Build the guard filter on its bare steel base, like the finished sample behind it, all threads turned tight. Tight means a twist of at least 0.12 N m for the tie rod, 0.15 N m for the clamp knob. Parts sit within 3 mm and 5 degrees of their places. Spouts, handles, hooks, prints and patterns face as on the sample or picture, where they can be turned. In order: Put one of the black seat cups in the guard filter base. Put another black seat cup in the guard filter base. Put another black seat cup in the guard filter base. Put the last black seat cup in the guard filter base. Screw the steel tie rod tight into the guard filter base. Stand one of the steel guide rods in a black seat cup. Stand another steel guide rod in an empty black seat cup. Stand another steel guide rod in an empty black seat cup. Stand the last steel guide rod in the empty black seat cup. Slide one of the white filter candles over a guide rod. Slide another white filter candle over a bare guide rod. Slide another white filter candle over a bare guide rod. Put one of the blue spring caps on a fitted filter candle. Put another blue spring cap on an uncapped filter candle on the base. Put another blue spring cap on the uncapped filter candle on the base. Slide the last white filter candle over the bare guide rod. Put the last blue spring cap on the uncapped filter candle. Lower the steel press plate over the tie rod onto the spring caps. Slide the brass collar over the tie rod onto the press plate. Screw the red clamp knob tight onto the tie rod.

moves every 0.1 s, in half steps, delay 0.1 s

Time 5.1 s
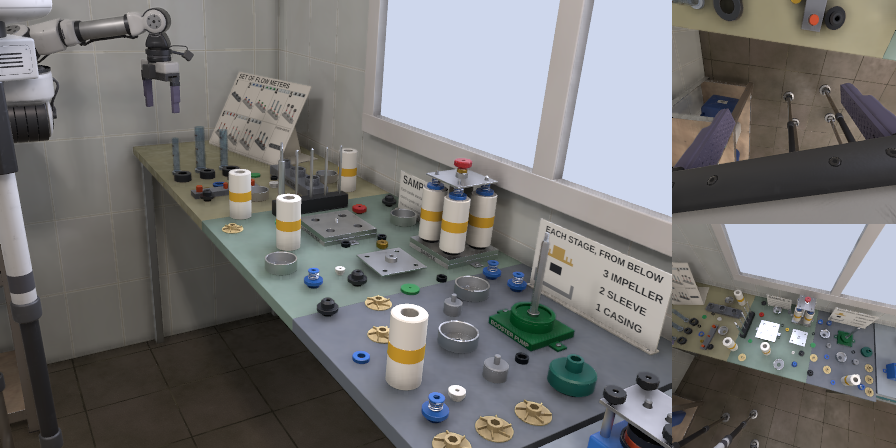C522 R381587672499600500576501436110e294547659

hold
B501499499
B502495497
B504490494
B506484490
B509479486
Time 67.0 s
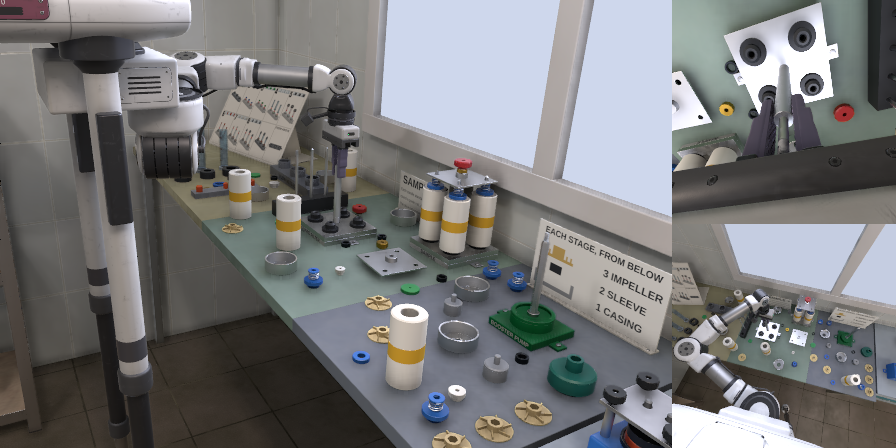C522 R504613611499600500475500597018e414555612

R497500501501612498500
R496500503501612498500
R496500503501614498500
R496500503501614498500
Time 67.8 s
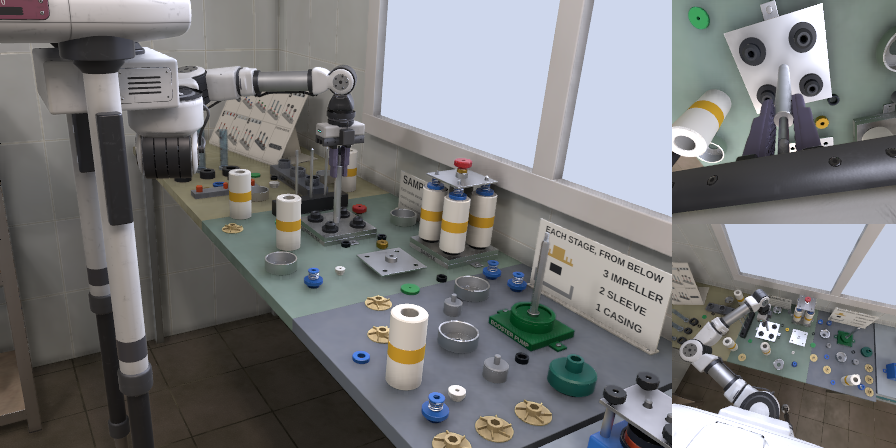C522 R504613611500600500596500528018e415563614

R498498503501612498500
R498498503501612498500
R498498503501612498500e501524503
R498498503501612498500
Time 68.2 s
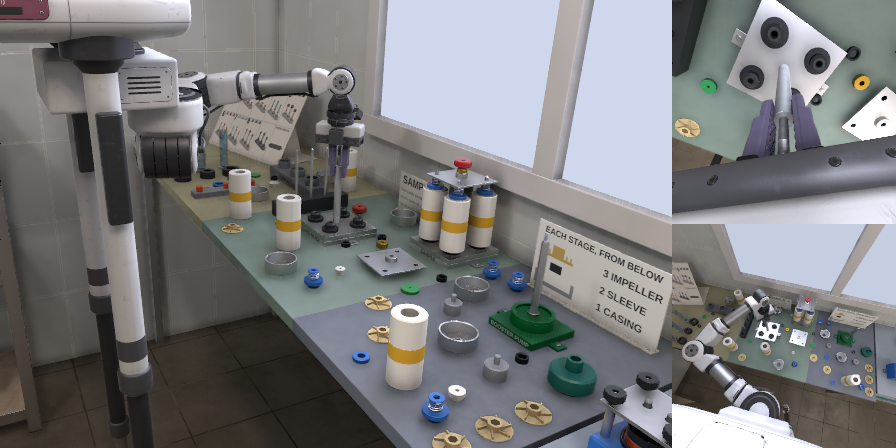C522 R504613611499600500588500453018e415566614

R498498503501612498500
R498498503501612498500
R499498502501604498510
R499498502501570498500
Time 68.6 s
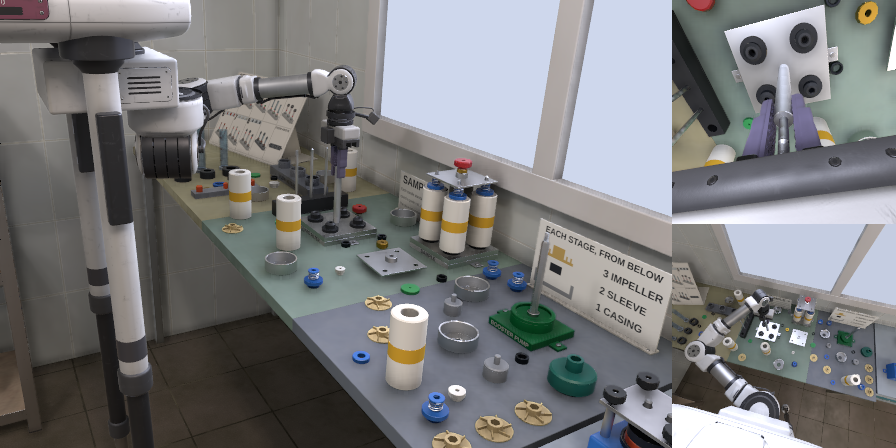C522 R504613611499600500532500405018e415569615

hold
hold
R502500501
hold
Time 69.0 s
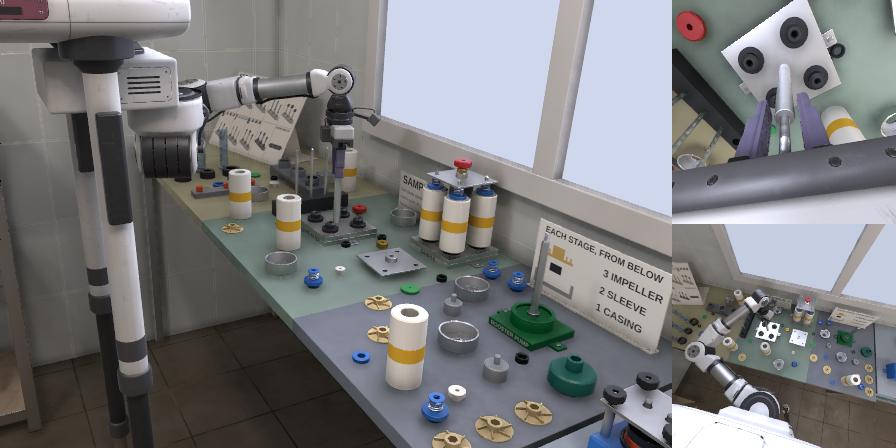C522 R504612611500600500520500402028e415570615

hold
hold
R500500500498458499500
R500500500498416499500
R500500500500390500500
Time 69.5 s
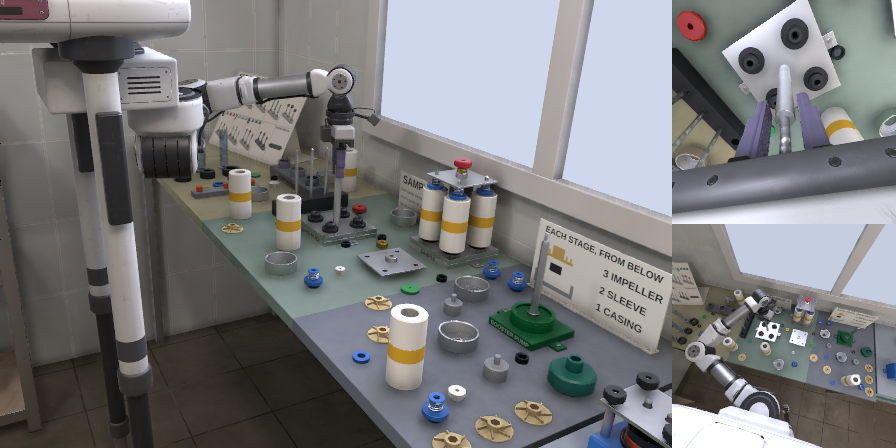C522 R504612611500600500537500407028e415569614

R500500500499388502500
R500500500499388502500
R500500500498390499500
R500500500500390500500
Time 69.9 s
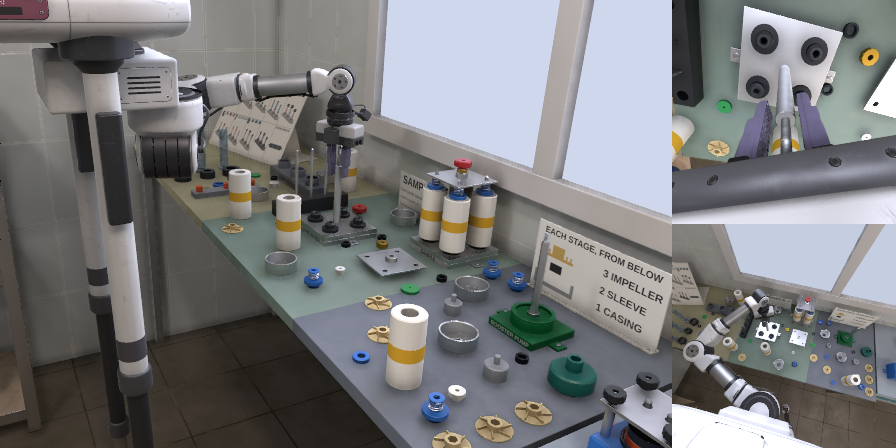C522 R504612611500600500591500459028e415566614

R500500500500388500500
R500500500500388500500
R500500500498390499500e497490498
R500500500498390499500
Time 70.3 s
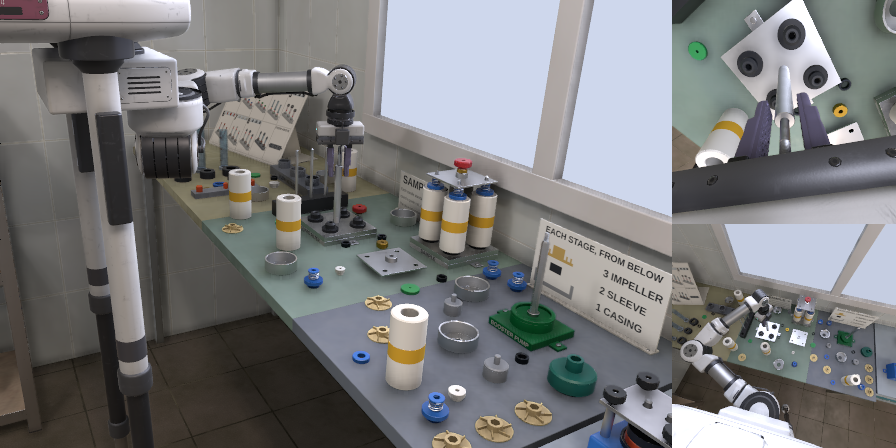C522 R504613611500600500594500534028e414562614

R500500500498388499500
R500500500500388500500
R500500500499390502500
R500500500498390499500
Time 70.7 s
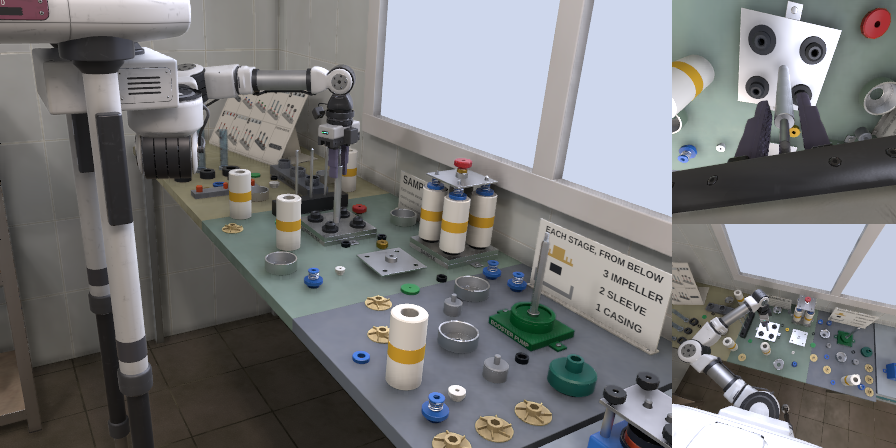C522 R504613611500600500544500590028e414559613

R500498500498388499500
R500500500500388500500
R500500500499390502500
R500500500498390499500e500482496
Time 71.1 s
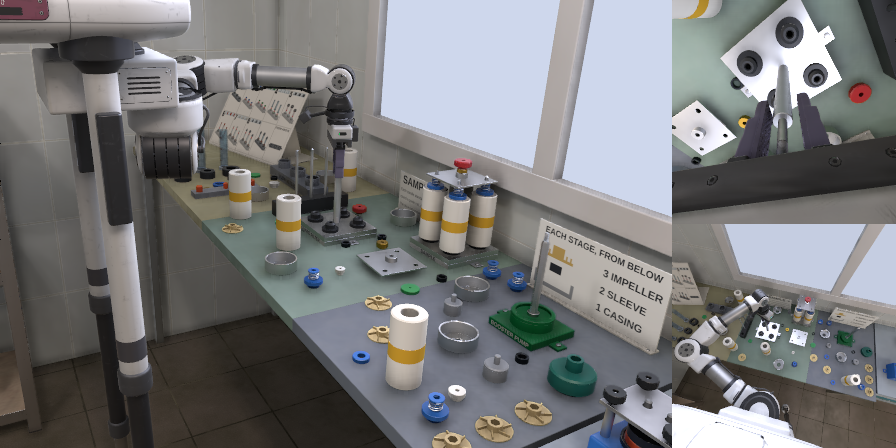C522 R504613611500600500470500595028e414554612

R500498500498388499500
R500500500500388500500
R500500500500390500500
R500500500500390500500
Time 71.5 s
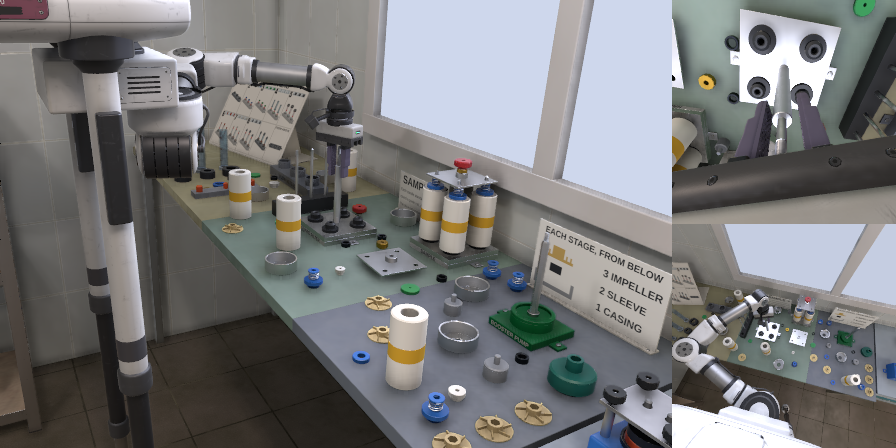C522 R504612611500600500412500547028e414549611

R500500500498396499500
R500500500498430499500
hold
hold
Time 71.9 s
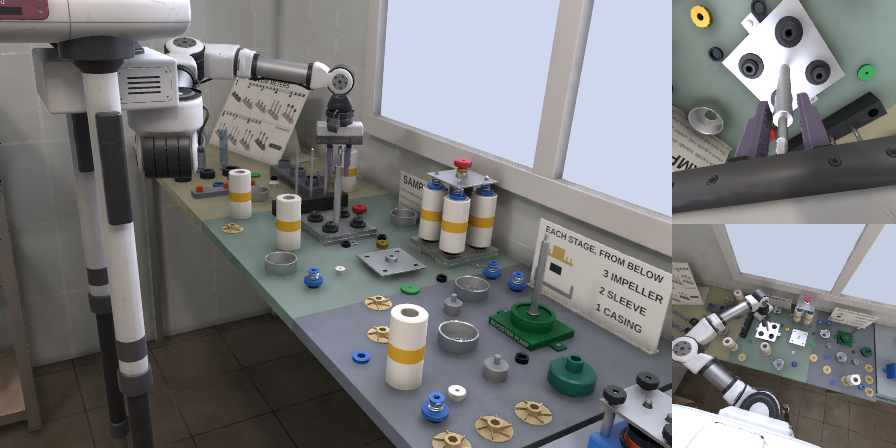C522 R504613611501600500400501490028e414545609

R500500500499500502483
hold
hold
hold
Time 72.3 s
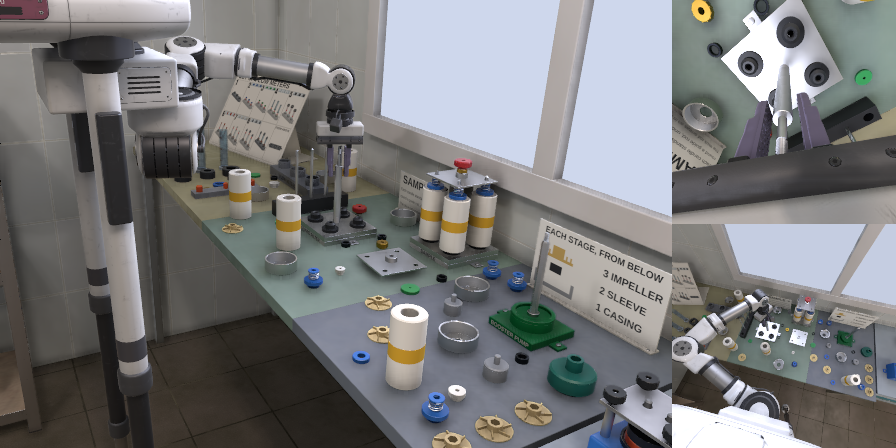C522 R504613611500600500401500490018e414545609

hold
hold
R498498499501502498492
hold
hold
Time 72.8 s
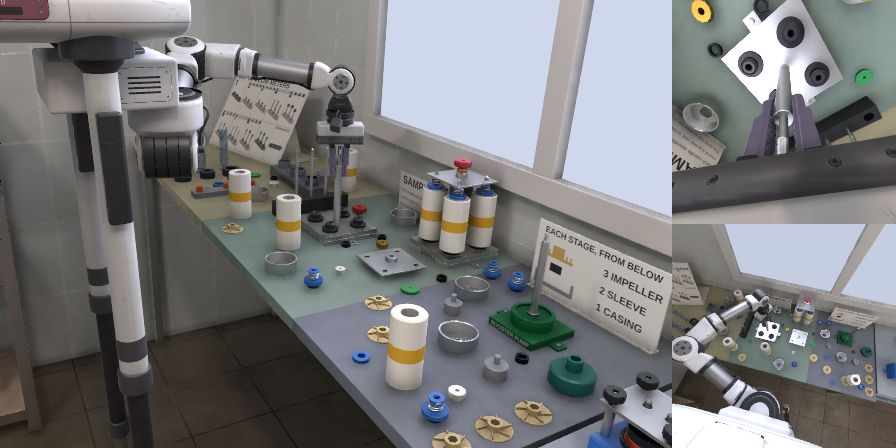C522 R504613611500600500400500491018e414545609

R498500499501542498500
R498500499501584498500
R498500499501610498500
R498500499501612498500
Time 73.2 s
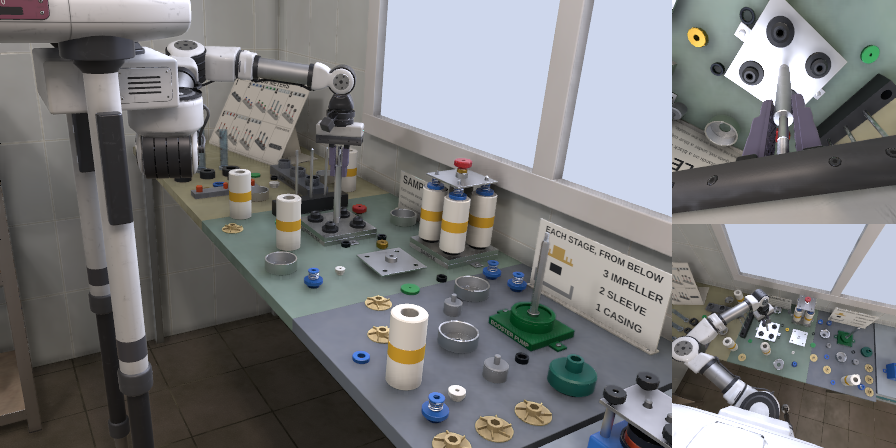C522 R504613611500600500406500535018e414549610

R498500499501612498500
R497500501501612498500
R497500501501612498500
R496500500501612498500e493534508
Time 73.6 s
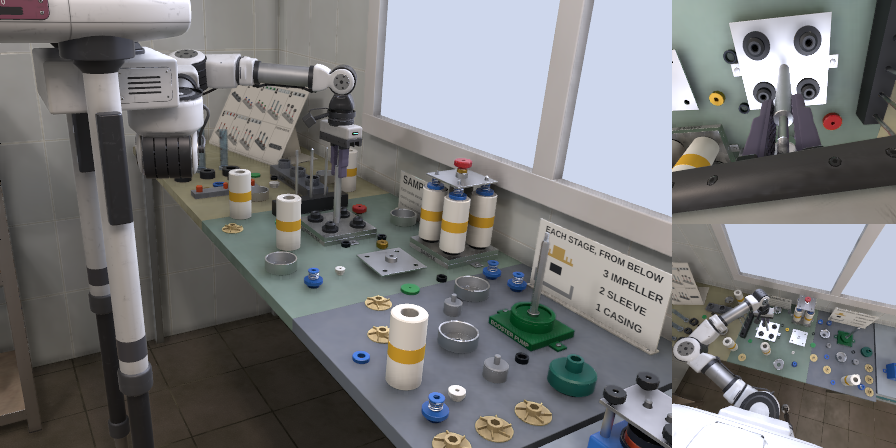C522 R505613611499600500457500590018e414554612

R496500500501612498500
R496498500501614498500
R495498502501614498500
R496498503501612498500
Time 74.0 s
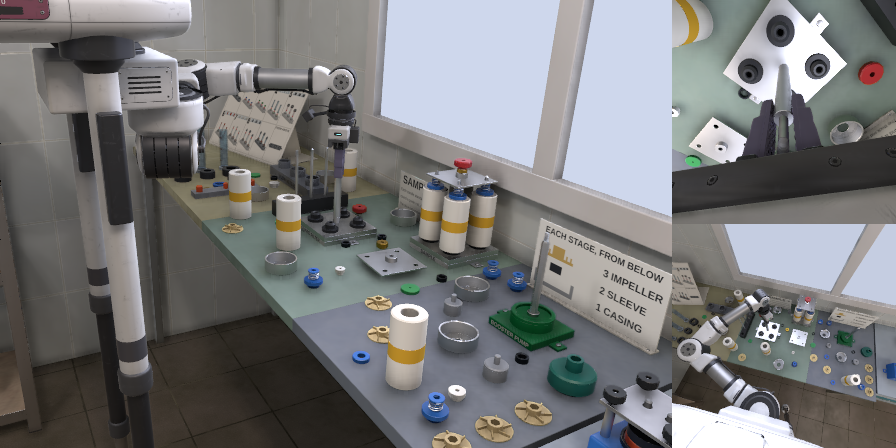C522 R505613611500600500532500595018e414559613

R496498503501612498500
R496498503501612498500
R495498504501612498500
R495498504501612498500
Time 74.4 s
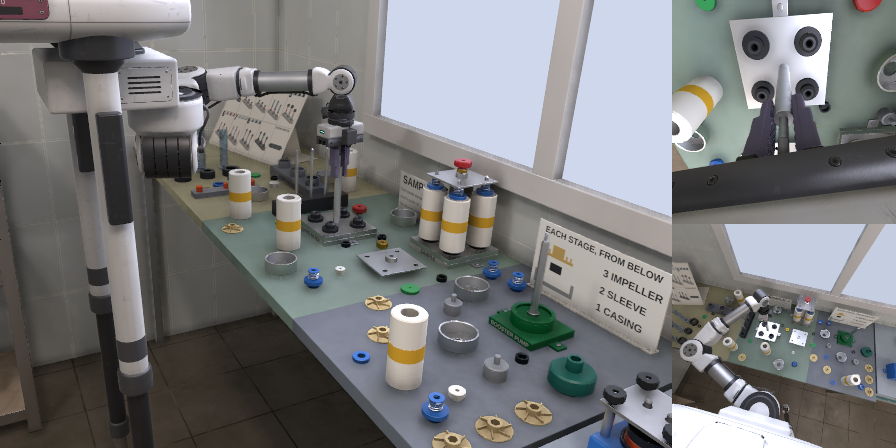C522 R504613611500600500589500546018e415563614

R497498505501612498500
R497498505501612498500
R498498503501612498500
R498498503501612498500
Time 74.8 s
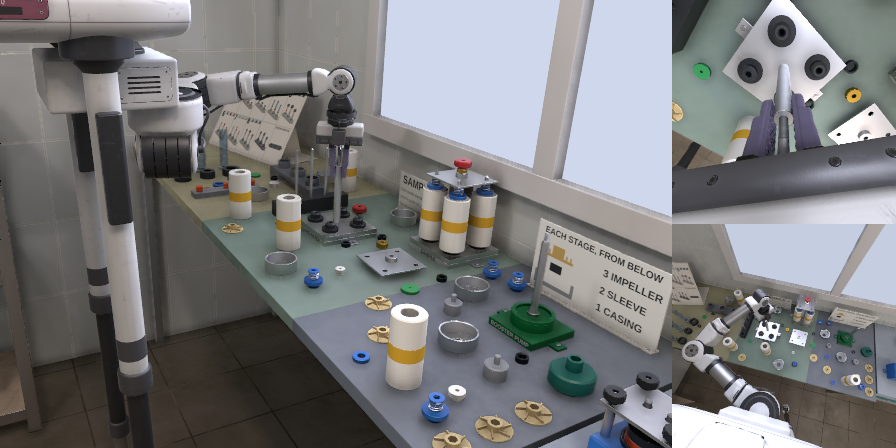C522 R504613611499600500596501471018e415566614

R498498503501612498500
R500498504501612498500
R500498504501612498500
R500498504501604498510
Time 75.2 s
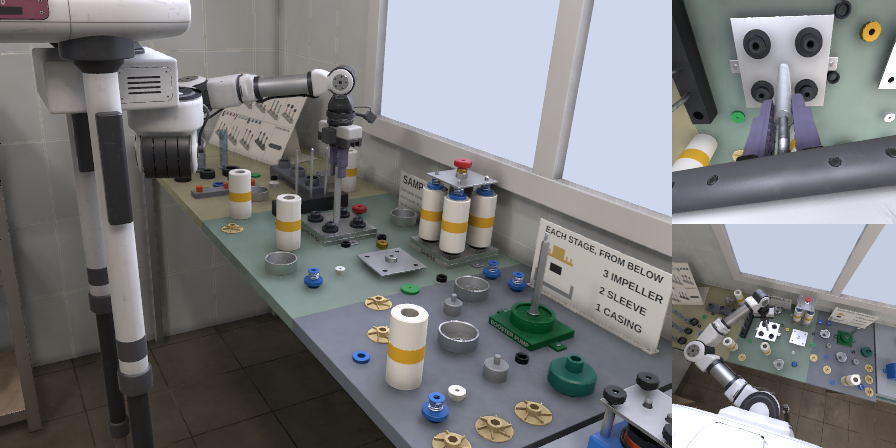C522 R504613611499600500548500413018e415568614

R501498503501568498500
R501498503499530497500
hold
hold
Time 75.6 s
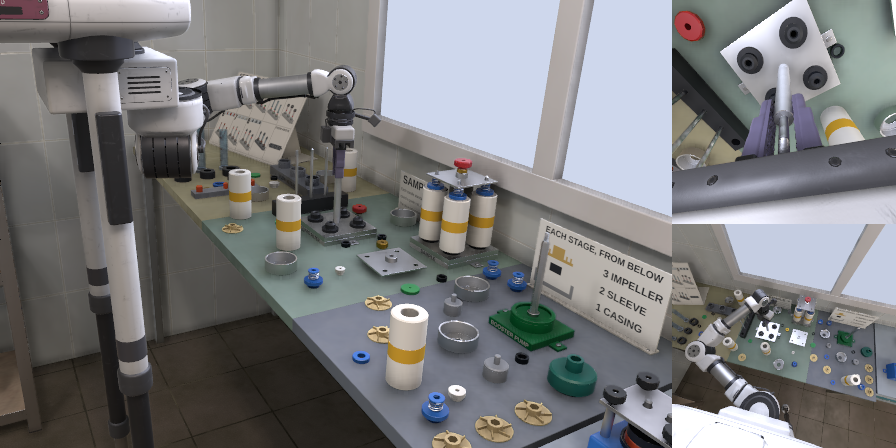C522 R504612611500600500520500402028e415569615

hold
hold
hold
R500500500500458500500
R500500500500414500500e498494499
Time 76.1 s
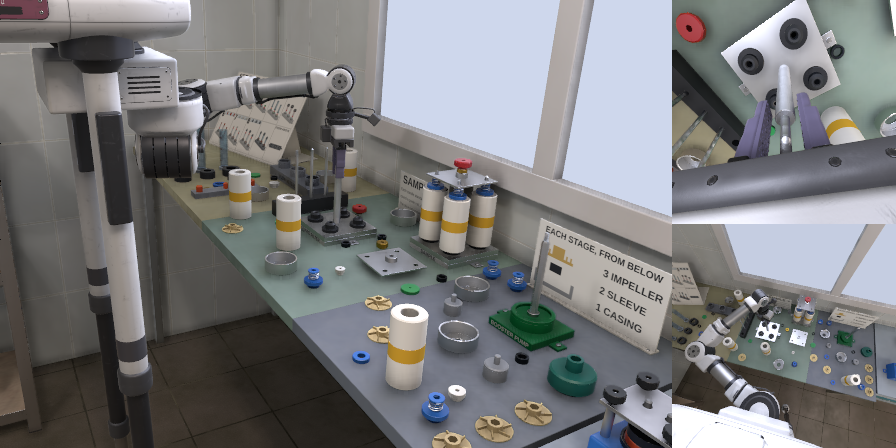C522 R504612611500600500528499404028e415569615

R500500500500390500500
R500500500500390500500
R500500500499390502500
R500500500497388501500
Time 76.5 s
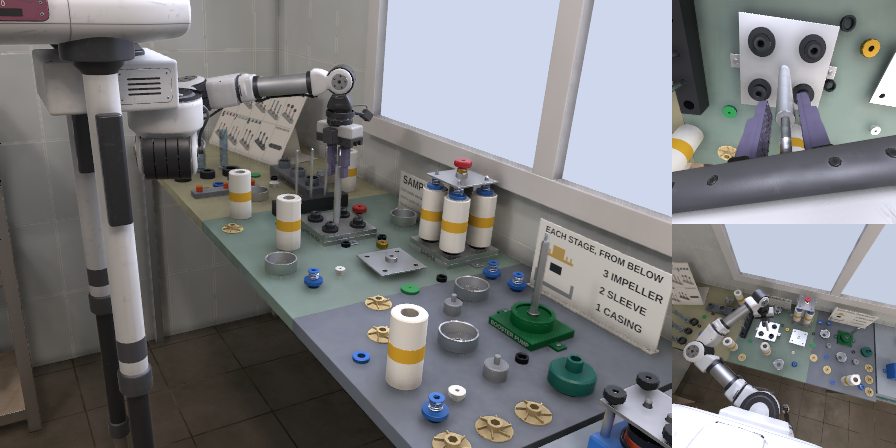C522 R504612611500600500586500450028e415567614

R500500500498388499500
R499500502500388500500e494490499
R500500500500390500500
R500500500500390500500
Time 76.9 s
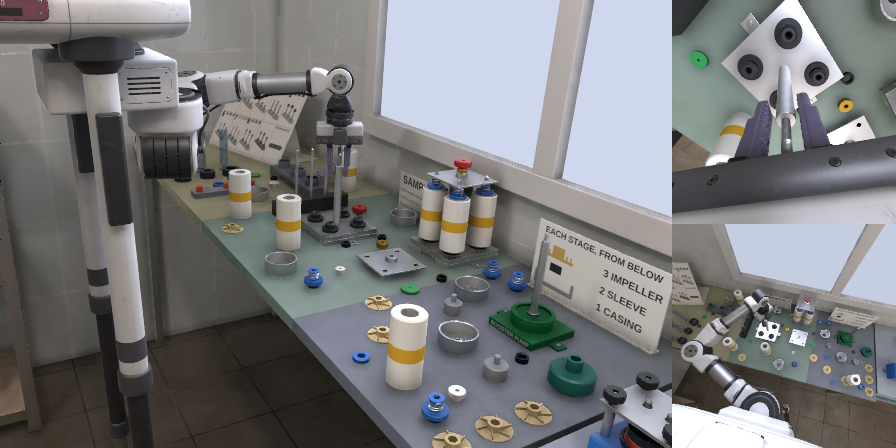C522 R504612611500600500597500524028e414564614

R500500500498388499500
R500500500498388499500
R500498500497388501500
R500500500499390502500
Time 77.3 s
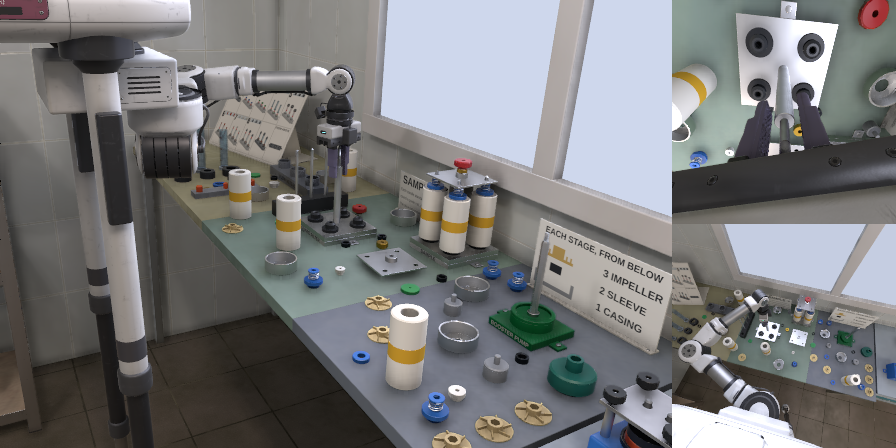C522 R504612611500600500553500585028e414560613

R500500500500390500500
R501500498500390500500
R500500500498388499500
R502500501498388499500
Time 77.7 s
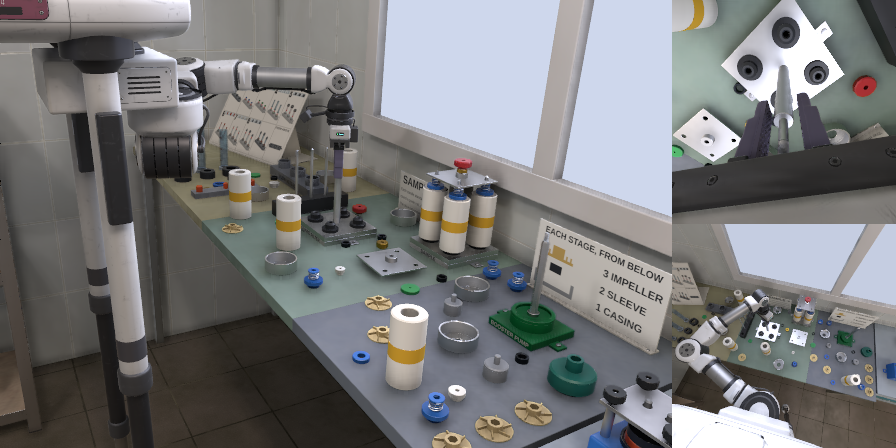C522 R504612611500600500479500598028e414556612

R500500500500388500500
R500498500500390500500e500482496
R500500500500390500500
R500500500498390499500
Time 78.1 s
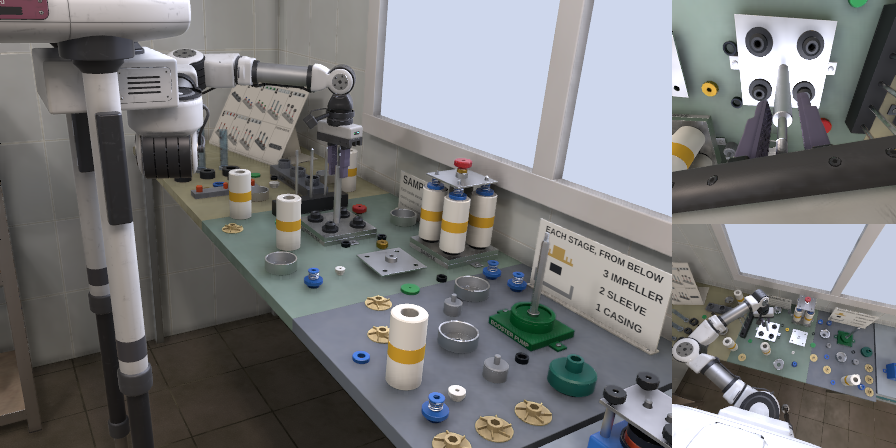C522 R504612611500600500417500556028e414552611

R500500500498388499500
R500500500497396501500
R500498500499432502500
R500500500500472500500
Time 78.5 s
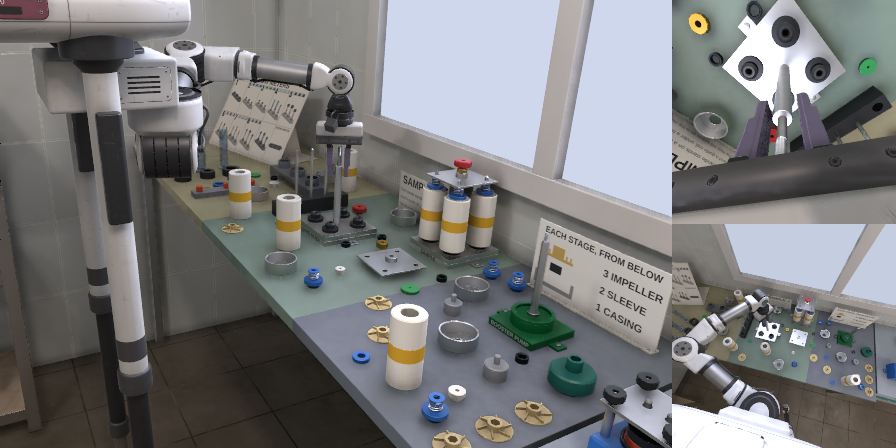C522 R504612611500600500400500493028e414547610

hold
R500500500500500500483
hold
hold
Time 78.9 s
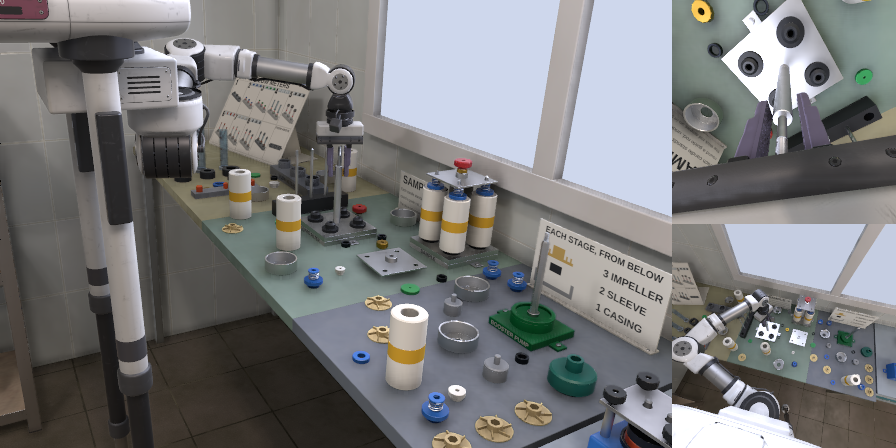C522 R504612611500600500400500490028e414546610

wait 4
R497500501500500500492
hold
hold
R500500500500542500500
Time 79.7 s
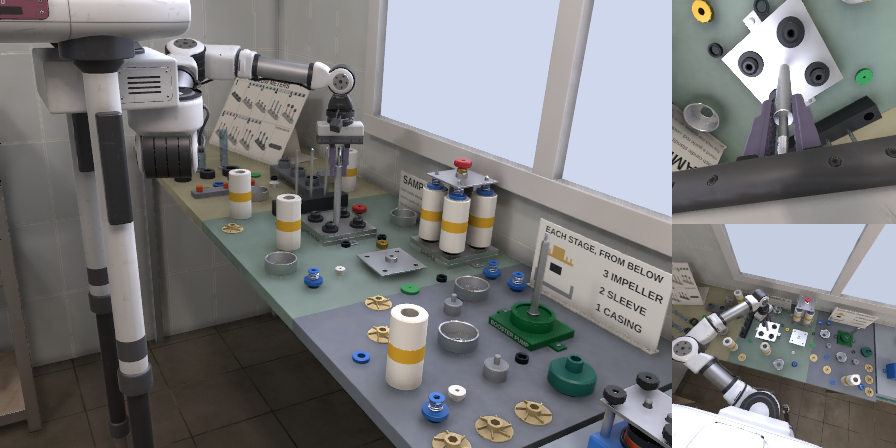C522 R504612611500600500400500490017e414546610

R500500500500586500500
R498500499501610498500
R497500501501610498500
R497500501501610498500
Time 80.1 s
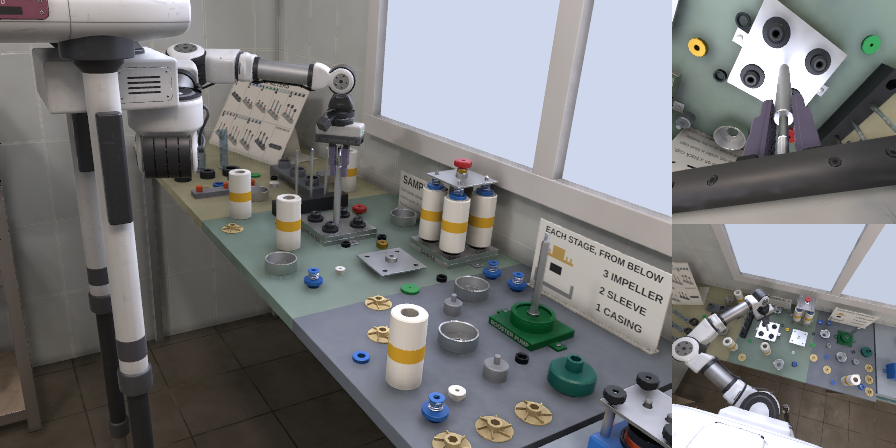C522 R504612611500600500410500545017e414551611

R497500501501612498500
R497500501501612498500
R497500501501612498500
R497500501501610498500
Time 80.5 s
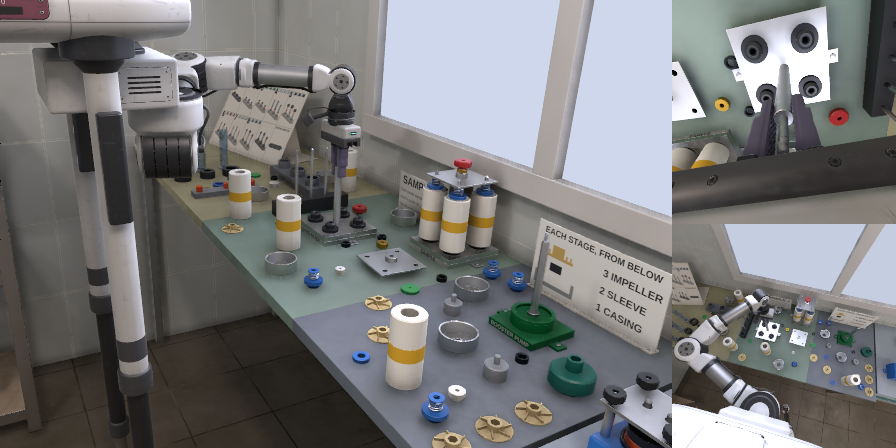C522 R504612611500600500467500594017e414556612

R497500501501610498500
R496500503501610498500
R496500503501612498500
R496500503501612498500
